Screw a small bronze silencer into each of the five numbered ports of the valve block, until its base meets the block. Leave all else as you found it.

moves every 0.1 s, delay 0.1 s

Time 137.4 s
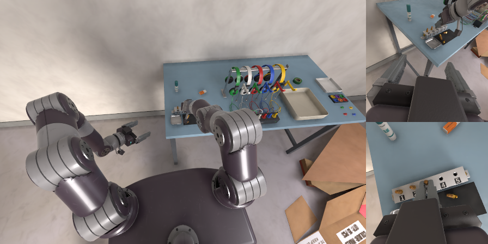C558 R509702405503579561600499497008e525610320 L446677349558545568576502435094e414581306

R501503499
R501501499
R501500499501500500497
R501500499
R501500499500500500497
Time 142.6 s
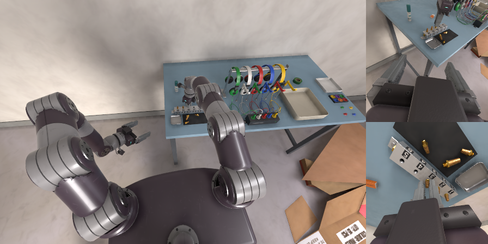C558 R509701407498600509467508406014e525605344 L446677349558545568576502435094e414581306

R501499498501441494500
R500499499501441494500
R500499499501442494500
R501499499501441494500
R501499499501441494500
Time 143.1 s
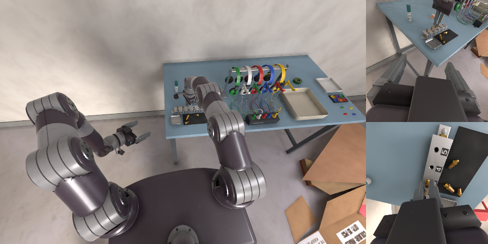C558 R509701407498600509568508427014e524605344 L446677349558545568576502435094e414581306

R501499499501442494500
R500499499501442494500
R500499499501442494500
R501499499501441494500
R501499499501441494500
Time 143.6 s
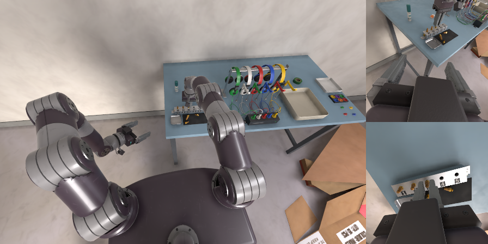C558 R509701407498600509597499524014e524605344 L446677349558545568576502435094e414581306

R501499499501442494500
R500499499501441494500
R500499499501442494500
R501499499502442494500
R501499499502442494500
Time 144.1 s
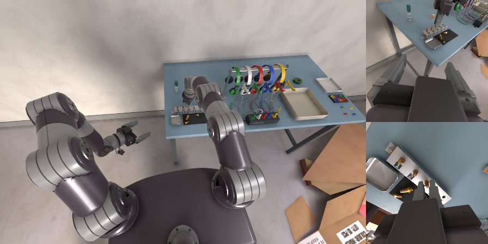C558 R509701407498600509535492593014e524605344 L446677349558545568576502435094e414581306

R501498499501442494500
R500499498501442494500
R500499499501441494500
R500499499501441494500
R501499499501441494500
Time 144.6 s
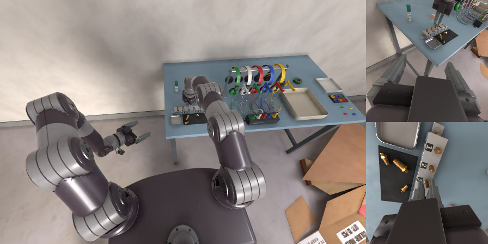C558 R509701407498600509435492576014e524605344 L446677349558545568576502435094e414581306

R501499499502441495500
R501499499502446495500
R501499499501465497500
hold
R500499499500498500500
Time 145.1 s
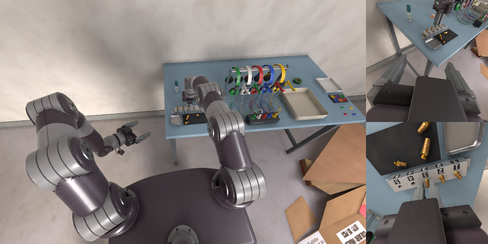C558 R510701407498600509400499490014e525605344 L446677349558545568576502435094e414581306

hold
hold
hold
R501499499500524502486
R501499499499548505500
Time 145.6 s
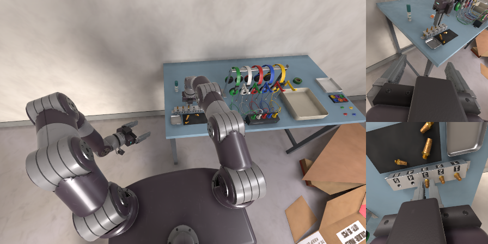C558 R509701407498600510400498502008e524605344 L446677349558545568576502435094e414581306

R501499499499558506500
R501499499499558506500
R501499499499559506500
R501499499499559507500
R501499499499559507500
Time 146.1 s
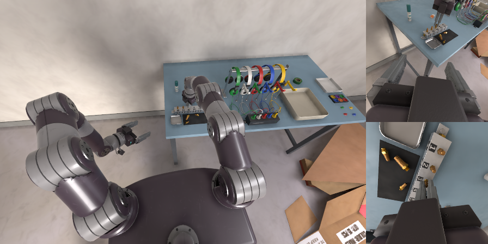C558 R510701407499600510444491583007e524605344 L446677349558545568576502435094e414581306

R501499499499559506500
R501499499499558506500
R501499499499558506500
R501499498499559506500
R501499498499559506500
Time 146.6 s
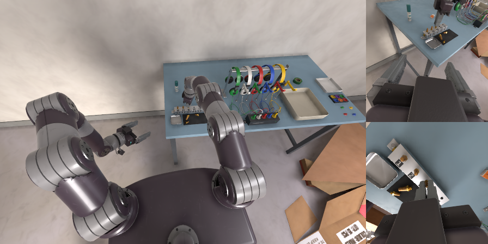C558 R509701407498600509546493588007e524605344 L446677349558545568576502435094e414581306

R501499498499559506500
R501499498499558506500
R501499498499558506500
R501499498499559506500
R501500498499559507500
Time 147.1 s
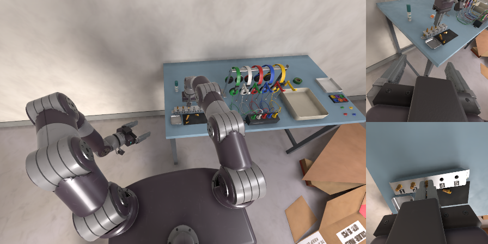C558 R510701407499600510600502490007e524605344 L446677349558545568576502435094e414581306

R501500498499558507500
R501500498499558507500
R501500498499558506500
R501500498499559507500
R501500498499559507500
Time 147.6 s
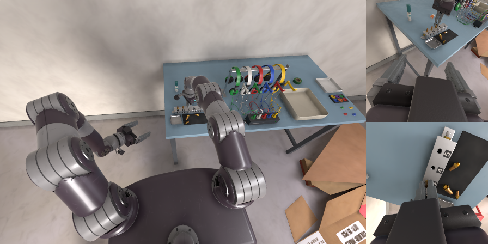C558 R510701407499600510549509413007e524605344 L446677349558545568576502435094e414581306

R501500498499558507500
R501500498499558506500
R501500499499558506500
R501500499499559506500
R501500499499559506500
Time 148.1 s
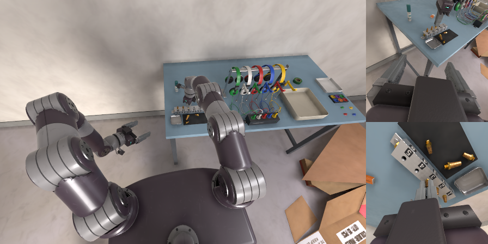C558 R510701407498600509447507415007e525605345 L446677349558545568576502435094e414581306

R501500499499551505510
R501500499500512501507
R501500499501469497500
R500498499502445494500
R500498499502441494500
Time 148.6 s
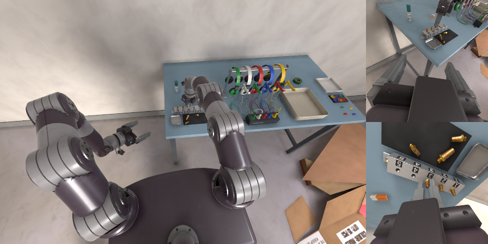C558 R510701407498600509431505428014e524605344 L446677349558545568576502435094e414581306

R500499498501441494500
R501499499501441494500
R501499499501441494500
R501499499501441494500
R500499499501441494500
